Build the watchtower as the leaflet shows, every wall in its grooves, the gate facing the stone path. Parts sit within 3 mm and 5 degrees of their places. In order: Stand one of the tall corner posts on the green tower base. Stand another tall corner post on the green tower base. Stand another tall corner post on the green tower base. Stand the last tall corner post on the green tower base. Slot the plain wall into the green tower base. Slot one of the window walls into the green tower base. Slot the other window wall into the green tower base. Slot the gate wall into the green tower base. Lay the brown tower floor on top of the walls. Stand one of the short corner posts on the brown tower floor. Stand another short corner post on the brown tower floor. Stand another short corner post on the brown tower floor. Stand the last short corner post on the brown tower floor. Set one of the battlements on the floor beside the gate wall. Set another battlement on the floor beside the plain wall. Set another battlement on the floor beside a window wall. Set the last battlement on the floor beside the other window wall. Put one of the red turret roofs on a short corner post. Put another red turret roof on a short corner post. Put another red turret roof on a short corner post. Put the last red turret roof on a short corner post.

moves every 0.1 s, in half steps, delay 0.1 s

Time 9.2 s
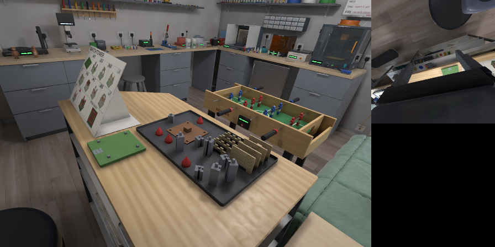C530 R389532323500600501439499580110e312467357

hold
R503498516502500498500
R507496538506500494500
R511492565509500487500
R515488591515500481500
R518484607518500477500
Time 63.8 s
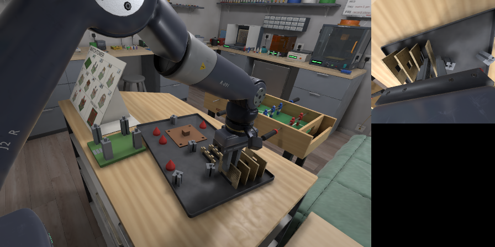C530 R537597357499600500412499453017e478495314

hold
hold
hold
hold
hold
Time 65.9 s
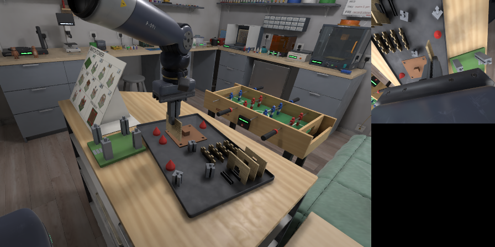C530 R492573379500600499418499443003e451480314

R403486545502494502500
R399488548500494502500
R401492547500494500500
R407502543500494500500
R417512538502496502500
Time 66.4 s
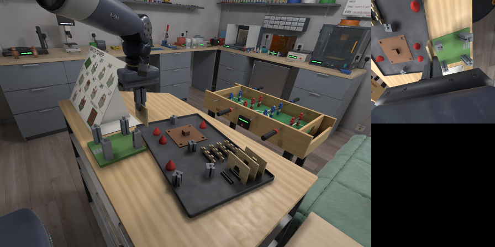C530 R465570392500600499421499439003e441479317

R446526524502498502500
R477532510
R494522500
hold
hold
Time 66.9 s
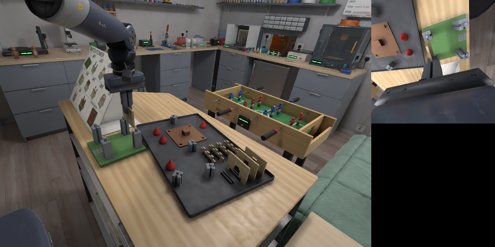C530 R455576396499600500422499438003e437481322

hold
hold
hold
R504498498
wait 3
R500500498500498500500
R500504496
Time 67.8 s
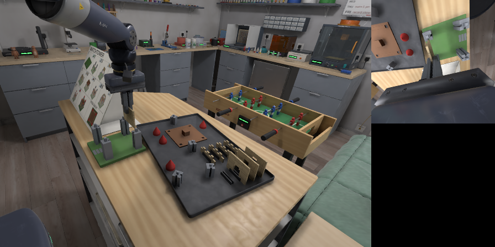C530 R456576396499600500422499438003e437481322

R500508496
R502508498498500500500
R502508498
R500508498
hold
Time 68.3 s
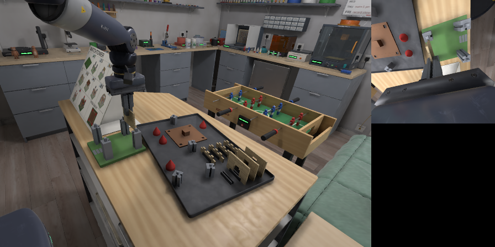C530 R456578396499600499422498437003e438482323

R500500498
hold
hold
R500516498
R500534496
R502542496
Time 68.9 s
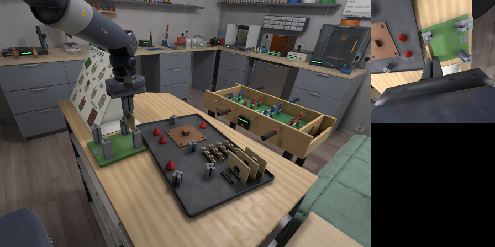C530 R456582396499600499422498437003e438483324

R502542498
R500536498
R500532498
R500524498
R500518498
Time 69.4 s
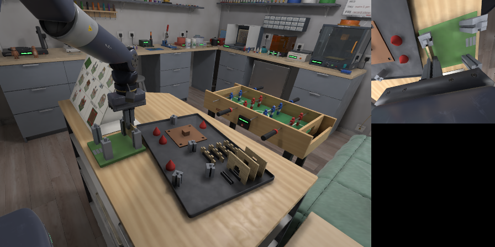C530 R456593396499600499422498437003e439486329

hold
hold
hold
R502498498502500500514
hold
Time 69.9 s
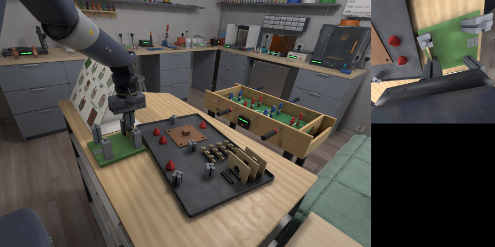C530 R456594396499600499422499437003e439487330

R500498498500500500500
hold
hold
hold
R502476496
R506452496
